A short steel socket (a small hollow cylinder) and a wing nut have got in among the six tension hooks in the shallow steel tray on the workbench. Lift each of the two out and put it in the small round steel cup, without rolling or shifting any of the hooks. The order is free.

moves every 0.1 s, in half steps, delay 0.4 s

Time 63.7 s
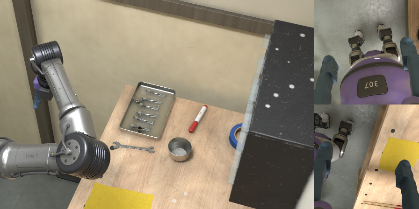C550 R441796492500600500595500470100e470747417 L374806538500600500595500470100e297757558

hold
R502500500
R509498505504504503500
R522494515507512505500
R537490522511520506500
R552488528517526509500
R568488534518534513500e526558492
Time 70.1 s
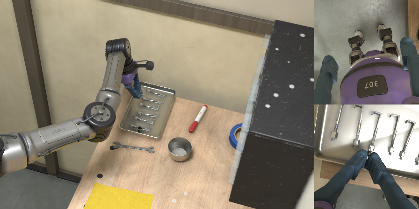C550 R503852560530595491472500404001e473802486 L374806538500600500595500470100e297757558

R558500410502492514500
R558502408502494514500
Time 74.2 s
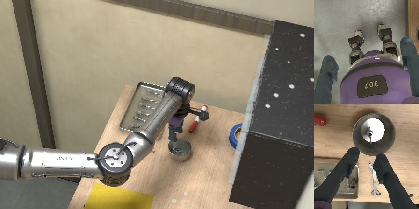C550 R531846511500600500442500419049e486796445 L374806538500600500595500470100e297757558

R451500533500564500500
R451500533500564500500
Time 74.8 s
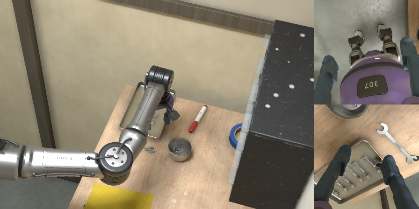C550 R516845521500600500404500472050e485798447 L374806538500600500595500470100e297757558

R480500511500526502500
R491500505
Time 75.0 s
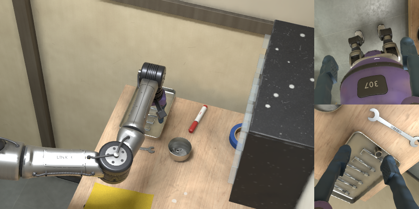C550 R511845524500600500400500496050e485798449 L374806538500600500595500470100e297757558

R498500500500502500500
hold
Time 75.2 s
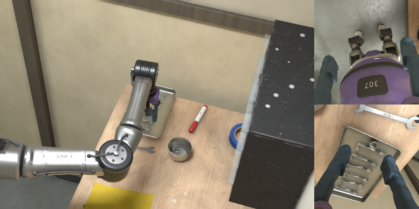C550 R505845528501600500402501522050e485798451 L374806538500600500595500470100e297757558

hold
R502520500500500500479
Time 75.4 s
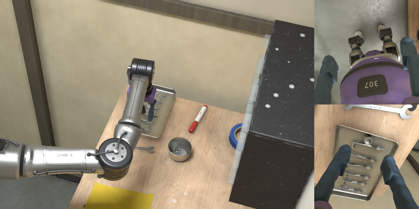C550 R504845529500600500404500528050e485798451 L374806538500600500595500470100e297757558

R502542500
R500554500
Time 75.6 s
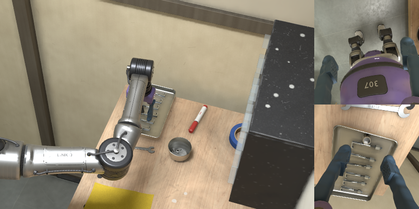C550 R503845529500600500404500529050e485798451 L374806538500600500595500470100e297757558

R500556500500502500500
R500548500
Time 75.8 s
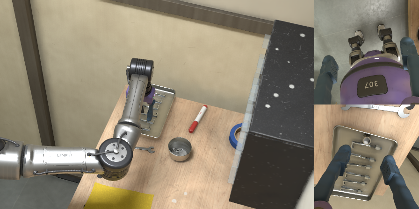C550 R503845529500600500404500529050e485798451 L374806538500600500595500470100e297757558

R500538500
R500528500
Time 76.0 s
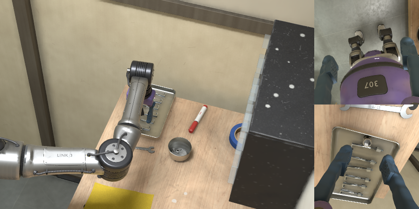C550 R503849529500600500404500530038e485800451 L374806538500600500595500470100e297757558

R500518500
R500510500
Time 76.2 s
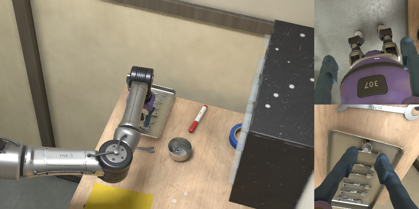C550 R503855529500600500405500530029e485801451 L374806538500600500595500470100e297757558

hold
hold
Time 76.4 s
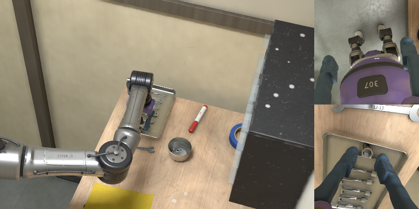C550 R503861529500600499405500530029e484803451 L374806538500600500595500470100e297757558

R500498500500500500471
hold
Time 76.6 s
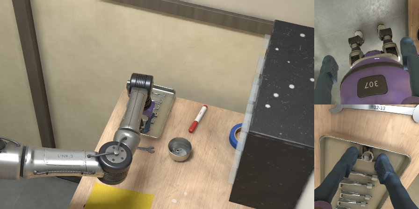C550 R503862529500600500405500530029e484803451 L374806538500600500595500470100e297757558

hold
hold
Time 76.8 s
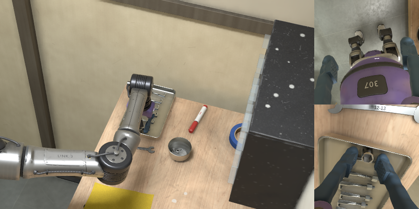C550 R503863529500600500405500530029e484803451 L374806538500600500595500470100e297757558

hold
hold
hold
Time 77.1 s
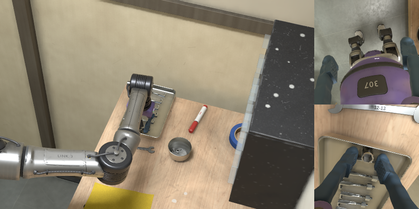C550 R503862529500600500405500530019e484803451 L374806538500600500595500470100e297757558

hold
R500484500
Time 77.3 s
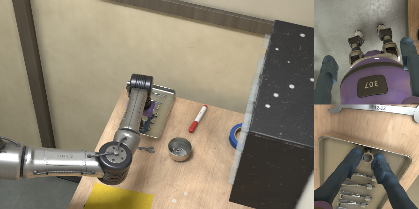C550 R503862529500600500405500530018e484803451 L374806538500600500595500470100e297757558

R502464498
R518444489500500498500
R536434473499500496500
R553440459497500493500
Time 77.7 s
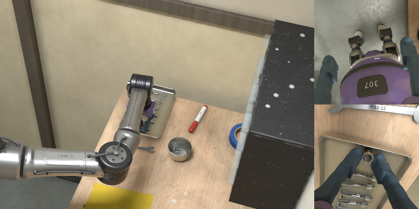C550 R503862529500600500405500530018e484803451 L374806538500600500595500470100e297757558

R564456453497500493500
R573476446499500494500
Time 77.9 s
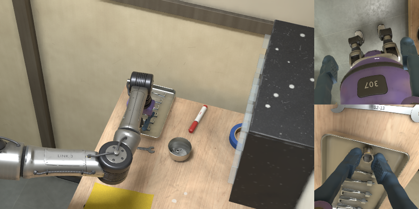C550 R504857528500600500405500530018e485801450 L374806538500600500595500470100e297757558

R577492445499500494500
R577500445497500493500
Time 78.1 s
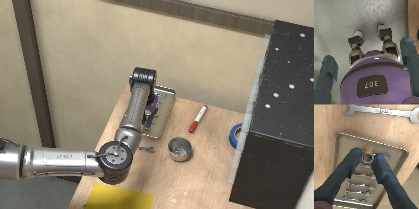C550 R509850525502600500405502530019e485798448 L374806538500600500595500470100e297757558

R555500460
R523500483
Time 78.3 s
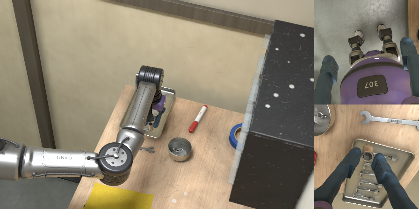C550 R516846519505600499405505530017e486797445 L374806538500600500595500470100e297757558

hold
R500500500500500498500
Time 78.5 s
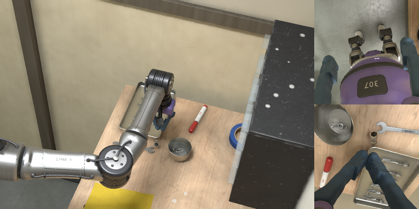C550 R525845513507600498405507530000e486796442 L374806538500600500595500470100e297757558

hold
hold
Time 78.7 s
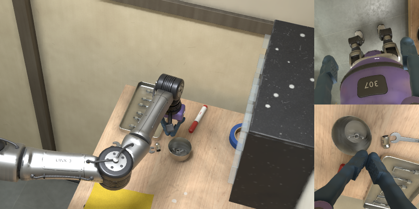C550 R530845509508600497405508530000e486796442 L375806538500600500595500470100e297757558

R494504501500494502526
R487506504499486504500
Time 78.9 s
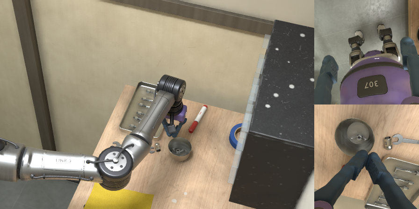C550 R530845510508600497405508530000e486796441 L374806538500600500595500470100e297757558

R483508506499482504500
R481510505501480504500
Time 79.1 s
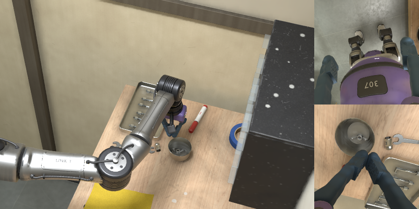C550 R530845509508600498405509530000e486796441 L374806538500600500595500470100e297757558

R481510503501478504500
R481510503501478504500
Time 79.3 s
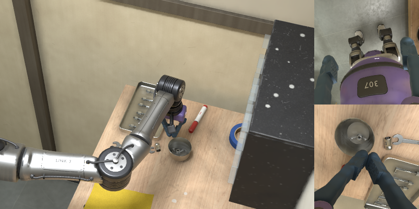C550 R530845509508600498404508528000e486796441 L374806538500600500595500470100e297757558

R479510505499480504500
R481510505499480504500
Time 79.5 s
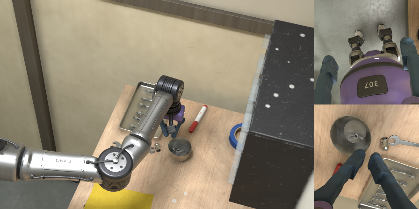C550 R527847510506600498402507520026e486796441 L374806538500600500595500470100e297757558

R483512506501478506500
R483514504501480506500
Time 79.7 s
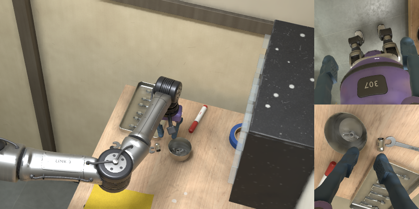C550 R525848511505600499401505512026e485796440 L374806538500600500595500470100e297757558

R485524504499484504500
R488534502500488502500
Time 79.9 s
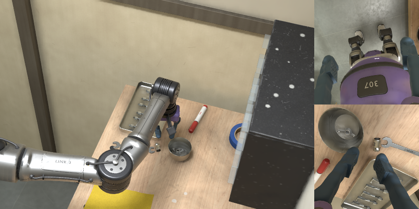C550 R523848511504600499400504506026e485796440 L374806538500600500595500470100e297757558

R492544501
R498548500
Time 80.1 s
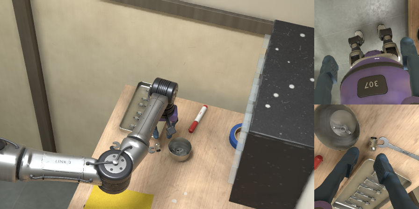C550 R521850512501600500400501496026e485796439 L374806538500600500595500470100e297757558

R500544500
R500534502
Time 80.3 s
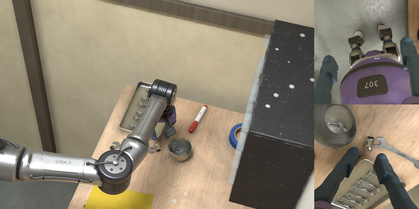C550 R520852512500600500400500491026e485797440 L374806538500600500595500470100e297757558

R500526500
R500520500
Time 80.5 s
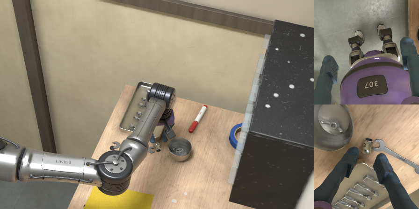C550 R519858512500600500401500489026e485798440 L374806538500600500595500470100e297757558

hold
hold
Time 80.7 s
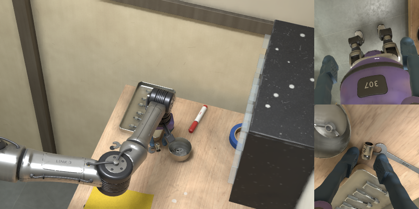C550 R519863512500600500401500489026e485799440 L374806538500600500595500470100e297757558

R500500500500500500474
hold
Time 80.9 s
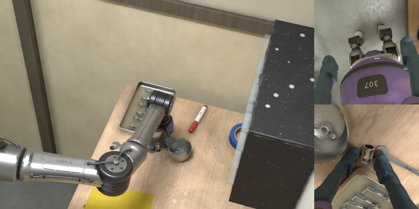C550 R519865512500600500401500489026e485800440 L374806538500600500595500470100e297757558

hold
hold
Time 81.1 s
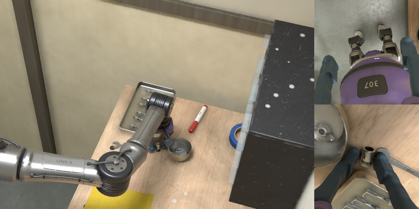C550 R519866512500600500401500489026e485800440 L374806538500600500595500470100e297757558

hold
hold
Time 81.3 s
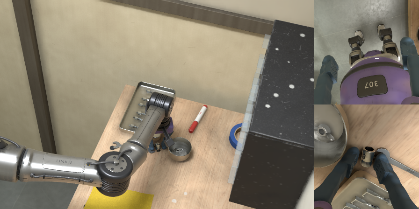C550 R519866512500600500401500489025e485800440 L374806538500600500595500470100e297757558

hold
hold
